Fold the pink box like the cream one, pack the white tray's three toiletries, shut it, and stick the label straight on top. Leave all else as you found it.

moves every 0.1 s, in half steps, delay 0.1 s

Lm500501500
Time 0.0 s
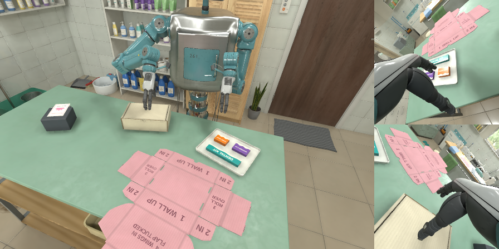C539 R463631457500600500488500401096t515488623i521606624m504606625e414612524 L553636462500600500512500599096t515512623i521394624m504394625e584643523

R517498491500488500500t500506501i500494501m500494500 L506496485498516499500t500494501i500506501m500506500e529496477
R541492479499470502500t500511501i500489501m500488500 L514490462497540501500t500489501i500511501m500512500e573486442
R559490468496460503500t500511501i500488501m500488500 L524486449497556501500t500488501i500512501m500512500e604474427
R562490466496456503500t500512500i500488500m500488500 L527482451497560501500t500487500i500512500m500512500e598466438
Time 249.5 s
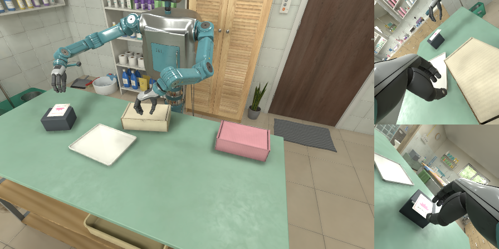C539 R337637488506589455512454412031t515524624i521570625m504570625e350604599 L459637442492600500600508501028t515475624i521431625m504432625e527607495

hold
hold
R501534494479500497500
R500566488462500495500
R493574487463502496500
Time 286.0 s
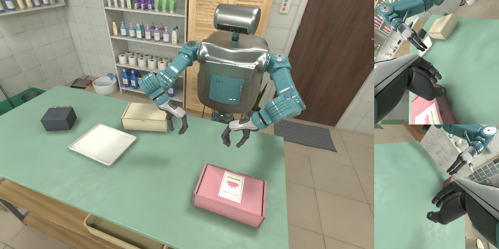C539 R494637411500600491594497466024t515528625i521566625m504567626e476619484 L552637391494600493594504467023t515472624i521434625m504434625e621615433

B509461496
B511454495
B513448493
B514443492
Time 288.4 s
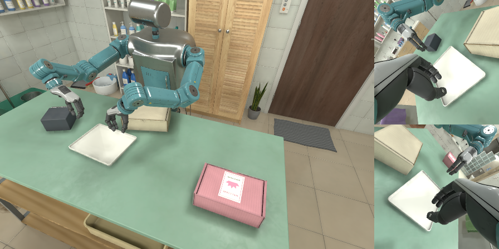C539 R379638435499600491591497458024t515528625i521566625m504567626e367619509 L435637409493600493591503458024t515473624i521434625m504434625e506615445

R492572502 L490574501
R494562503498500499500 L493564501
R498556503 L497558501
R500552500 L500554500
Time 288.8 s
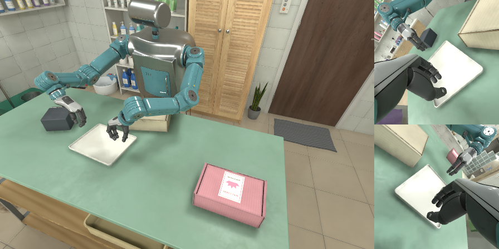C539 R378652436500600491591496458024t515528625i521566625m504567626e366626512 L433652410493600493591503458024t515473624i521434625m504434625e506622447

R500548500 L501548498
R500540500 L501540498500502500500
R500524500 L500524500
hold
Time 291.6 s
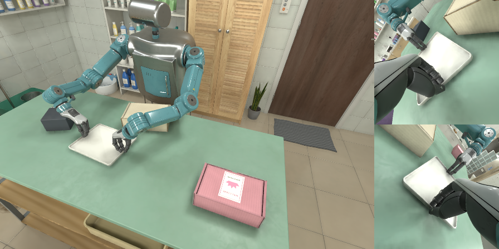C539 R379668435500600490591496458000t515540625i522555626m504555626e369633514 L434668409493600493591503458002t515464624i521448625m504448625e506629450

Rt502519492i499488495m500491496 Lt502485494i499509496m500503498
Rt502519492i499489495 Lt502483493i499510495m500505498
Li499511495m500505498
hold
Ri499490496 Lm501505498
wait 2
R498500499 L498496499
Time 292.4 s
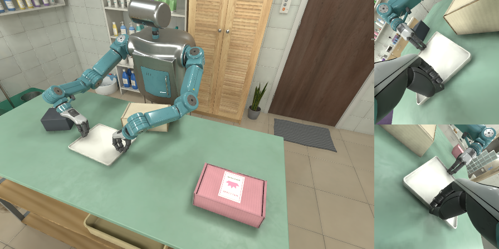C539 R379668435500600491591496458000t515541624i521553625m503553626e369633514 L434668409493600493591503458000t515461623i519449624m505448624e506629450

R498492499 L498490499
R500484500 L500482500
R500472500 L502474501
R500466500 L500466500
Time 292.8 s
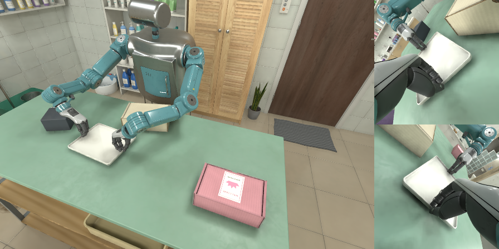C539 R378667435500600491591496458000t515541624i521553625m503553626e368633514 L434667409493600493590503458000t515461623i519449624m505448624e506629450

R501460498 L500460500
R500454500 L500454500
R500446500 L500448500
R500440500 L500440500
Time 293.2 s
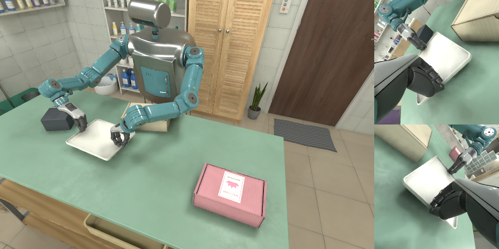C539 R378658435500600491591496458000t515541624i521553625m503553626e367629513 L434658409493600493591503458000t515461623i519449624m505448624e506625448

R500434500 L500434500t501485495m500506497
R500446500 L500446500
R500472500 L500474500
L500494500
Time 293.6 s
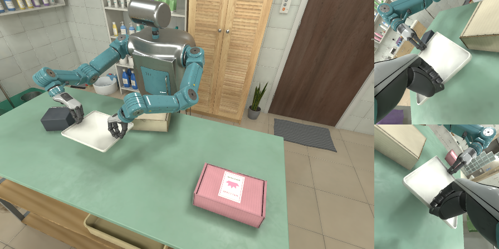C539 R378647435500600490591496458000t515541624i521553625m503553626e366624511 L434646409493600493591503458000t515462623i519449624m505448624e505620446

hold
hold
hold
B500501500
B499504500
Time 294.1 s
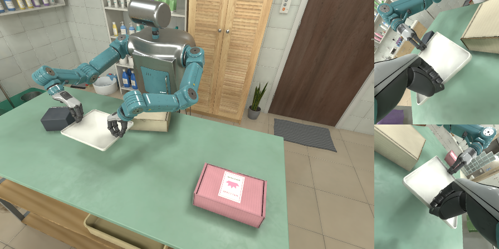C539 R378645435500600491591496458000t515541624i521553625m503553626e366623511 L434645409493600493591503458000t515462624i519449624m504448624e505619446

B496509499
B493515498
B491521497
B489527496
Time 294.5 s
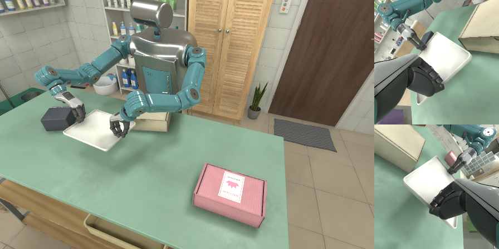C539 R382645435500600491591496458000t515541624i521553625m503553626e370623511 L438645409493600493590503457000t515462624i519449624m504448624e509619446

B487533495
B485539494
B482543494
B480547493
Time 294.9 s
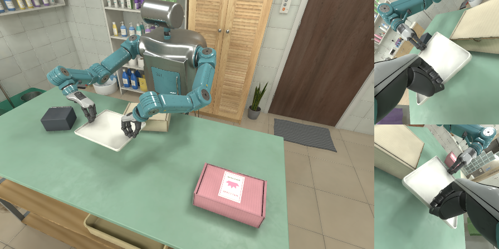C539 R395645436500600491590496457000t515541624i521553625m503553626e385623512 L451645409493600493590503456000t515462624i519449624m504448624e522619445

B479552493
B478556492
Rt501519492 B477558492
B476560491
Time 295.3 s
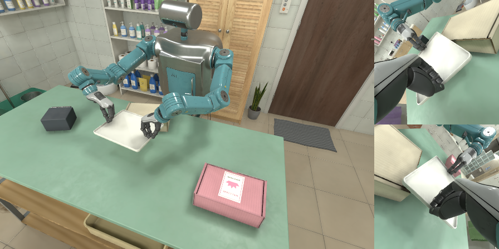C539 R417645436499600491589496455000t515541624i521553625m503553626e409623513 L472645408493600494589503454000t515462624i519449624m504448624e544619443

B475563491
B474565491
B474565491
L500500500 B474565490
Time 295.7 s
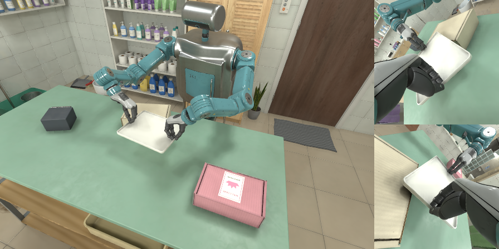C539 R444645436499600491588496452000t514541624i521553625m503553626e437623513 L498645407493600494587503452000t515462624i519449624m504448624e571619439

B474564490
B474564491
Lt501485494i501510496m500507496 B475562492
B476560492
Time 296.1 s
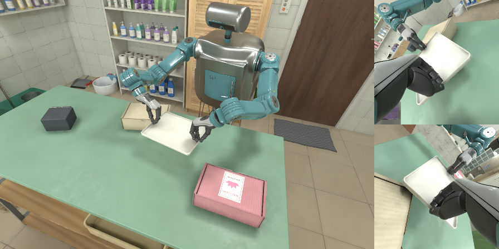C539 R471645436499600491586496450000t514541624i521553625m503553626e467623512 L524645405493600494586503449000t515462624i519449624m504448624e598619434

B477557492
B478554492
R500500500 Li499509496 B480550492
B481546493
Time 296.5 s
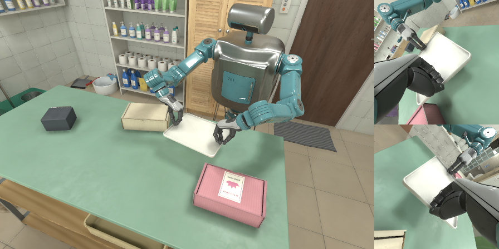C539 R496645434499600491585496447000t514541624i521553625m503553626e493623511 L548645402492600494585503447000t515462624i522449624m504449624e623619430

B483541494
B486536495
B488530496
B490524497
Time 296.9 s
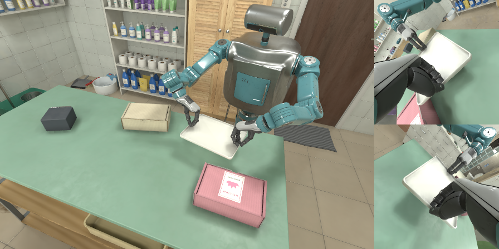C539 R512645433498600491584496446000t514541624i521553625m503553626e513623510 L564645400492600494584504445000t515462624i522449624m504449624e641619426

B492519497
B495513498
B497507499
hold
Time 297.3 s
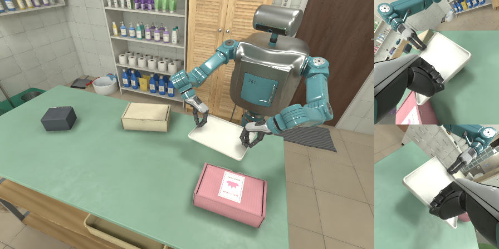C539 R522645432498600491583496445000t514541624i521553625m503553626e522623509 L573645398492600494583504445000t515462624i522449624m504449624e649619424

hold
hold
Ri499491496m502491495
hold
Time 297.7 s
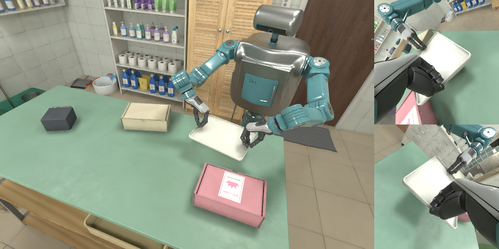C539 R522645432498600491583496445000t514541624i521553625m503553626e522623509 L574645398492600494583503444000t515462624i522449624m504449624e649619424

hold
R515520502500504500500m500492496 L511520497500502500500
R530542503500508500500 L521542491500506500500
R539564503500508500500 L527564488500508500500
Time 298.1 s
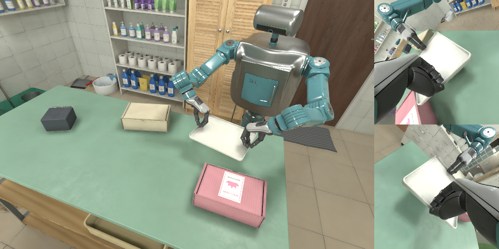C539 R524646432498600491583496444000t515541624i521553625m505553626e522625509 L574646398492600494583503444000t515462624i522449624m504449624e650620424

R540574502500508500500 L529572489500508500500
R533570502500508500500 L525572491500508500500
R524558502 L518560492
R512542502500502500500 L509542496
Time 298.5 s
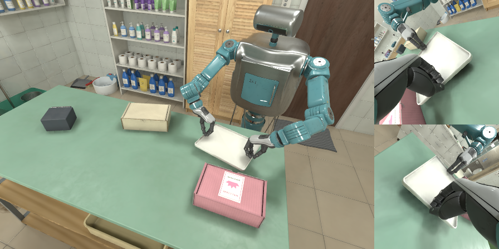C539 R532661433497600491579497439000t515541624i521553625m505553626e526637514 L580661395492600495579504439000t515462624i522449624m504449624e654626425

R504528500 L503526499
R500516500 L500514500
R500508500 L500508500
hold
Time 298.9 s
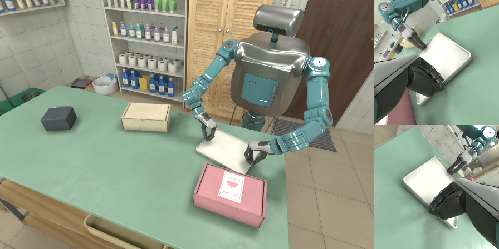C539 R533668433497600491579496438000t515541624i521553625m505553626e527640516 L581668395492600495579504439000t515462624i522449624m504449624e654629426

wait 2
Rt501510496i500495498m500496498 L499500502t501492497i499504498m500504498
Rt500501500i500499500m500499500 Lt500499500i500500501m500501500
Rt500499500i500501500m500501500 L500500500t500501500i500499500m500499500
Rt500499500i500502500m500502500 Lt500501500i500498500m500498500
Rt500499500i500503500m500502500 Lt500501499i500497499m500497499
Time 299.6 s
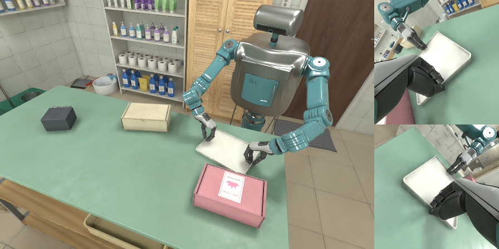C539 R533668433497600491579496438000t515539624i521554625m505554626e527640516 L581668395492600495579503439001t515464624i522448625m504448624e654629426

Rt500498500i500503500m500503500 Lt500502500i500497500m500497500
Rt500491499i500510500m500509499 Lt500509500i500489500m500489501
Rt500490500i500514500m500510499 Lt500509501i500489501m500489502
Ri500514500 Lt500506501i499490501m500491501
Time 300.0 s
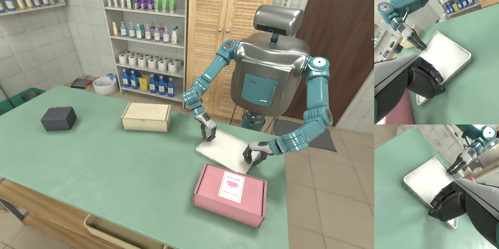C539 R533668433497600491579497438012t515534624i521560625m505561625e527640516 L581668395492600495579503439013t515469624i522441625m504440625e654629426

Ri500510500
Rt501498500i500500501
Ri500496501 Li500498500
Ri500494500 Li500498500
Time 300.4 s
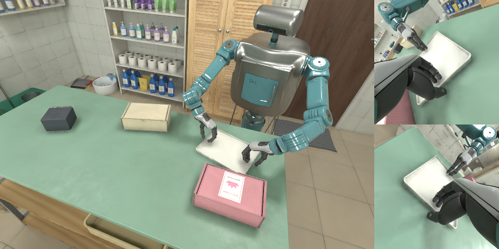C539 R533668433497600491579496438026t515528624i521571625m505566625e527640516 L582668395492600495579503439024t515473625i521434625m504434625e654629426

Ri500495500
Li500500501
Ri500498500
R499494502 L500492500
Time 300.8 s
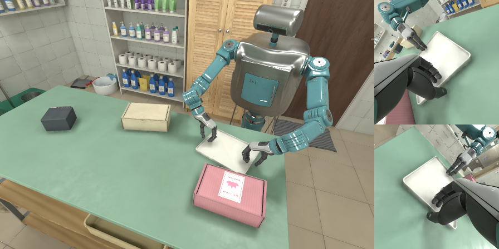C539 R533668433497600491579496438024t515527624i521566626m505566625e527640516 L582668395492600495579504439024t515473625i521433626m504434625e654629426

R500478500 L500478500i500500499
R498456499i501500500 L500456500
R500436500i500501500 L500436500
R500444500 L500442500
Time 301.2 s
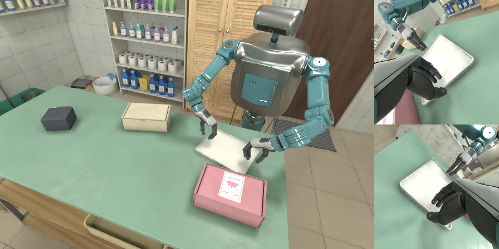C539 R533663433497600491579496438023t515527624i521565625m505566625e526639515 L582663395492600495579503439024t515473625i521434625m504434625e654628425

R500470500i500501500 L500472500
L500494500
hold
hold
hold
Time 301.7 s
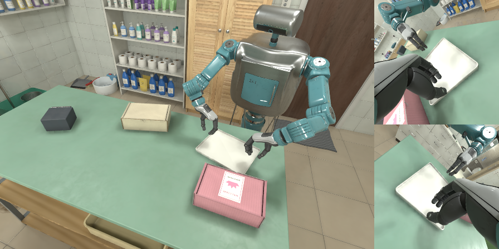C539 R533656433497600491579497438024t515527624i521566625m505566625e525636513 L582656395492600495579503439024t515473625i521433625m504434625e654625424

R481466535504504493500t500497500i500504500m500503500 L519466524508486498500t500502499i500498500m501497500
R464432574505508487500t500491500i500509500m500509500 L540434552514472499500t500508499i500492500m501492500
R466422593505510487500t500486500i500514500m500514500 L556422563513468501500t500513500i500487500m500487500e586520493
R477430595504514489500t500483500i500516500m500517500e453496568 L564430563513468501500t500517500i500484500m500484500
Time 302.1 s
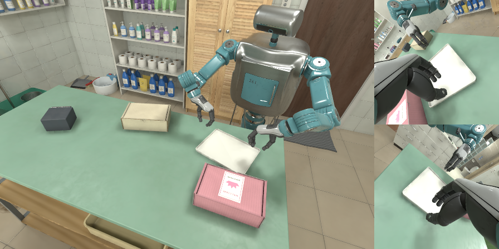C539 R528646443503600493576493435035t515522624i521572626m505572625e521635517 L587647402492600500586506450034t515478624i521428625m504429625e661627424

R488438596500518491500t500482500i500517500m500517500e445494586 L570438559510468503500t500518500i500483500m500482500
R500444603498520492500t500482500i500517500m500517500e450496598 L576444561507468504500t500518500i500482500m500482500
R509448608497524494500t500483500i500514500m500517500 L586448559506468506500t500517500i500482500m500482500
R517452610495530493500t500485498i500514498m500515500 L594452557505468507500t500516499m500484500
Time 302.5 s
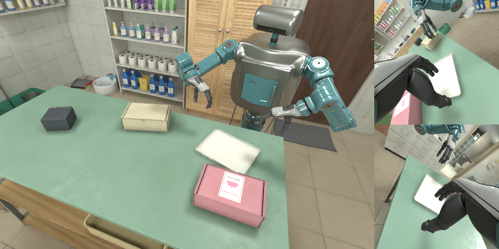C539 R527633464508599491566488425079t515500625i521594626m504594625e511635535 L602633416489599503595511472078t515500625i521406625m504406626e680630424

R526458615494534494500t500491498 L603458557504470509500i500492498
R529464612496534495500t500496499 L603464553502472508500
R522480572497522496500i500502500 L567478532500484504500
L524494511
